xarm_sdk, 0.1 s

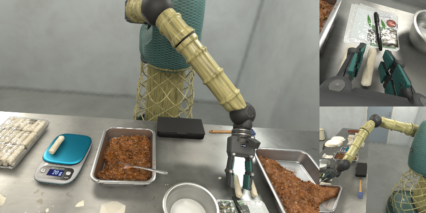R 952 198 32, 71 -9 -69, -13 -99 -1, 41. Camera 1411 -107 598, -84 4 -54, 0 100 8
arm.set_servo_cartesian([952.0, 197.7, 31.6, -179.1, -46.0, -8.1])
arm.set_gripper_position(312)

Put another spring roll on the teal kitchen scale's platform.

arm.set_servo_cartesian([952.0, 197.7, 31.9, -179.0, -46.0, -8.1])
arm.set_gripper_position(107)
